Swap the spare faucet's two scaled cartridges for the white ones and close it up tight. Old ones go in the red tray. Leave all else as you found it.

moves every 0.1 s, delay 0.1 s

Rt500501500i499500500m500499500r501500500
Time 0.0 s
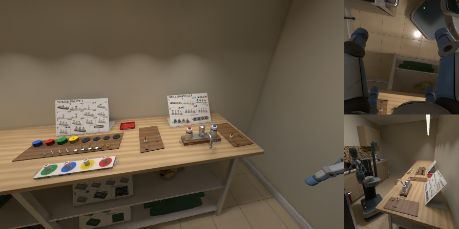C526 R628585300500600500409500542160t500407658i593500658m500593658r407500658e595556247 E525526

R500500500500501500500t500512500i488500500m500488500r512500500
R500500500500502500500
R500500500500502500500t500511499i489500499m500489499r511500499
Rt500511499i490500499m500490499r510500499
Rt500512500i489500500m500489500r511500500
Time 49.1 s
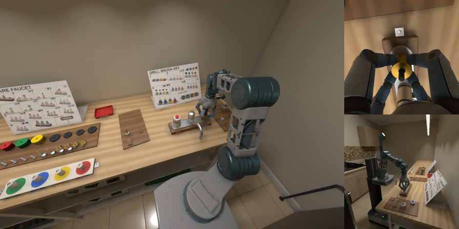C547 R555648389500600500445500416033t500474657i527500657m500526657r474500657e561554324 E484547

R500467500i473501486m501472485r525501487
R502466502500502500500t500519491i469501483m501468482r529501484
R511472510500513500500t500521489i466501480m501465479r532501481
R523482519500526500500t500523488i463501477m501462476r535501478
R533493527499536500500i463501477m501462476r535501478
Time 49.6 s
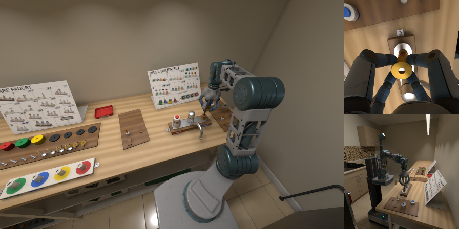C547 R558632392500600501435501424033t500474657i526500657m500526657r474500657e561552321 E484547

R539503532499541500500i463501477m501462476r535501478
R541513533500543500500i463501477m501462476r535501478
R539521532501544500500i463501477m501462476r535501478
R534530527501544499500i463501477m501462476r535501478
R528538523501543499500i463501477m501462476r535502478
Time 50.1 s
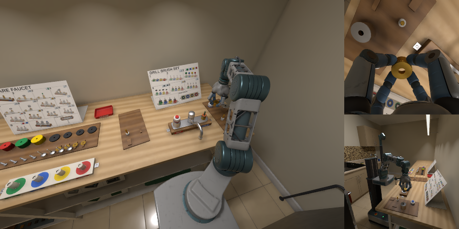C547 R578637408500600499401499490033t500474657i526500657m500526657r474500657e565559337 E484547

R519544516501541499500i463502477m501462476r535502478e510520522
R511544509501537499500i463502477m501462476r535502478
R505535503501523500500i463502477m501462476r535502478
R500524501i463502477m501462476r535502478
R499518500i463502477m501462476r535502478
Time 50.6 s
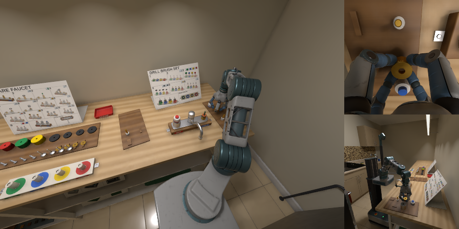C547 R585658414500600500412500547033t500474657i526500657m500526657r474500657e569568348 E484547

R499515500i463502477m501462476r535502478
R500509500i463502477m501462476r535502478
Ri463502477m501462476r535502478
Ri463502477m501462476r535502478
Ri463502477m501462476r535502478
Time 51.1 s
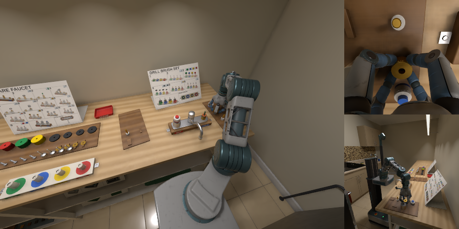C547 R585663414500600500411500546033t500474657i526500657m500526657r474500657e570570349 E484547

R499500500t500517492i471502484m501470484r527502485
R499500500500502500500t500506498i490501496m500489496r510501496
R500500500500503500500t500499500i501500500m500501500r499500500
R500500500500503500500t500497500i503500500m500503500r497500500
R500500500500503500500t500495500i505500500m500505500r495500500
R500497500t500494500i506500500m500507500r494500500
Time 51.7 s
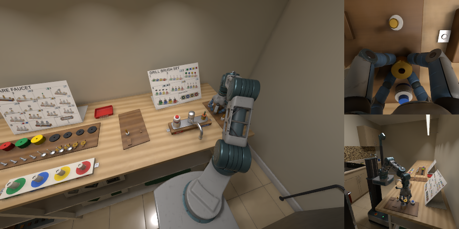C547 R585663414500600500413500550039t500471657i529500658m500529658r471500657e570570349 E484547

R500492500m500505500
R500485500500498499500t500498500i502500500
R499478499500495500500
R495464497500496500500
R491453492
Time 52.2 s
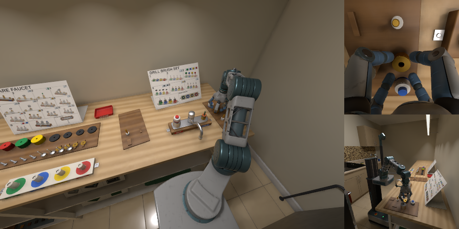C547 R585655414500600500412500547049t500466657i534500658m500534658r466500657e569568347 E484547

R481452485
R473458478
R465468472
R461477468
R457488466
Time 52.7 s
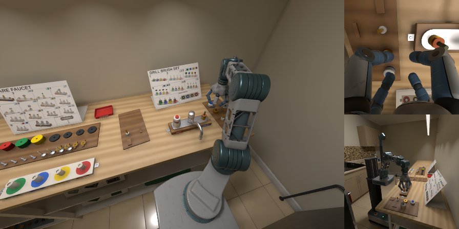C547 R572634404501600501412500547049t500466657i534500658m500534658r466500657e563557334 E484547

R458496466e490487469
R466505473
R478510481
R489509491
hold
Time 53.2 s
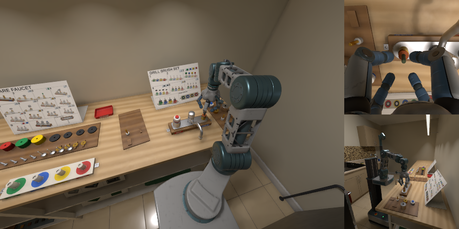C547 R556635390501600501412500547049t500466657i534500658m500534658r466500657e557551320 E484547

hold
R500500500
R499503500t500504500i496500500m500496500r504500500
R499514500t500505499i490500497m500490497r509500498
R500527500t500503500i497500500m500496500r503500500
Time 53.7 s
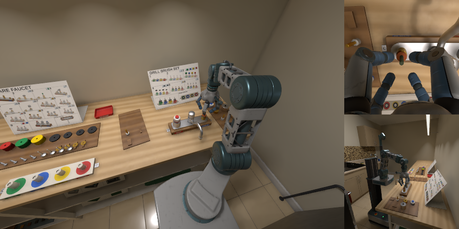C547 R555636390500600500412500547045t500468657i532500657m500533658r468500657e557551320 E484547

R501531500t500506498i489500496m500489496r510500496
R500528500t500499501i502500501m500501501r499500501
R500517499t500499501m500503501r498500501
hold
R500500500500500500500
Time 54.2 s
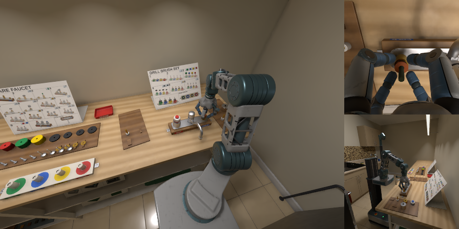C547 R555649389500600500412500547039t500470657i528500657m500528657r472500657e557552324 E484547

hold
hold
Rt500505500i496500500m500495500r504500500
hold
Rt500505500i496500500m500495500r504500500
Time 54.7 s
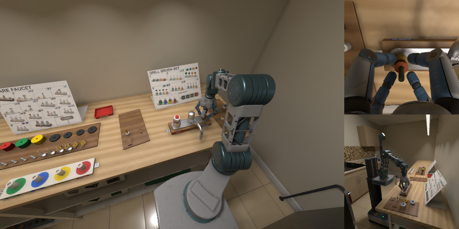C547 R555649390500600500412500547036t500472658i528500657m500528657r472500657e557552325 E484547

Rt500505500i496500500m500495500r504500500
Rt500505500i496500500m500495500r504500500
Rt500505500i496500500m500495500r504500500
Rt500501500i496500500m500499500r504500500
Ri496500500m500500499r499500500
Rt500504498i497500498m500494497r503500498
Rt500505498i496500498m500493497r505500498
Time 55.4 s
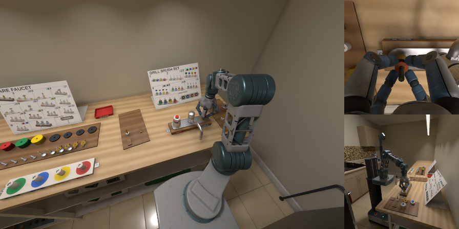C547 R555648390500600500412500547026t500478658i522500658m500523658r477500658e557552325 E484547

R500498500i497500498
R500489500m500494498
R500479500
R500474500
R502473500
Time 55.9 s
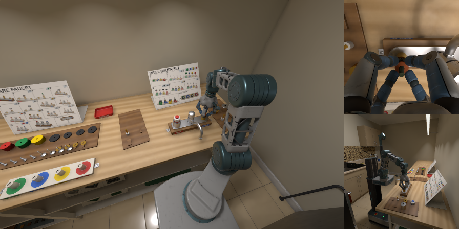C547 R555644389500600500412500547024t500479658i522500657m500522658r478500657e557552323 E484547

R514477502
R529483505
R543491507
R550499508
R552507508
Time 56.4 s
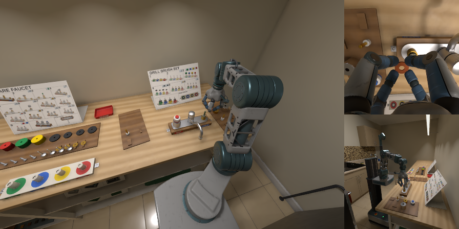C547 R566634391500600500412500547024t500479658i522500657m500522658r478500657e560551321 E484547

R550515508
R543524507
R535530506
R520526503
R508518501
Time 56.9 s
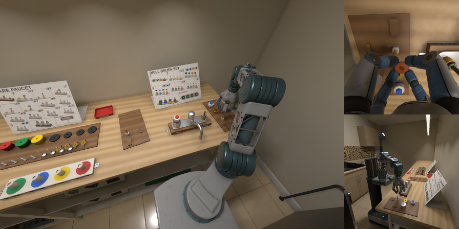C547 R590643395500600499412500547024t500479658i522500657m500522658r478500657e570556329 E484547

R501509500
hold
hold
hold
R502505498
